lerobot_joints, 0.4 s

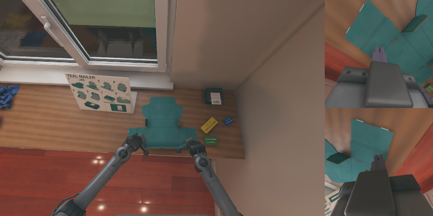R joints -20 9 -20 95 8 -59 80, 319 -178 792, 25 0 -97, -88 -42 -22, 2. L joints -9 19 -35 92 -3 -63 72, 349 150 800, 25 0 -97, 50 -86 13, 2. Torso joints 693. Base. Head 0 69. Camera 216 0 1720, 36 0 -93, 0 -100 0
{"right_j1.pos": -20.1, "right_j2.pos": 9.2, "right_j3.pos": -20.2, "right_j4.pos": 94.8, "right_j5.pos": 8.4, "right_j6.pos": -59.2, "right_j7.pos": 79.5, "right_grip.pos": 2, "left_j1.pos": -8.6, "left_j2.pos": 19.2, "left_j3.pos": -34.5, "left_j4.pos": 92.2, "left_j5.pos": -3.1, "left_j6.pos": -62.7, "left_j7.pos": 72.4, "left_grip.pos": 2, "t1.pos": 693.1, "forward.pos": 0.0, "left.pos": 0.0, "turn_left.pos": 0.0, "pan.pos": 0.1, "tilt.pos": 68.7}

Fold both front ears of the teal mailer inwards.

{"right_j1.pos": -13.3, "right_j2.pos": 14.7, "right_j3.pos": -28.4, "right_j4.pos": 92.8, "right_j5.pos": 3.4, "right_j6.pos": -61.8, "right_j7.pos": 69.0, "right_grip.pos": 0, "left_j1.pos": 5.5, "left_j2.pos": 22.7, "left_j3.pos": -52.9, "left_j4.pos": 88.2, "left_j5.pos": -14.0, "left_j6.pos": -64.1, "left_j7.pos": 52.6, "left_grip.pos": 0, "t1.pos": 693.9, "forward.pos": -0.1, "left.pos": 0.1, "turn_left.pos": 0.0, "pan.pos": 0.2, "tilt.pos": 68.7}
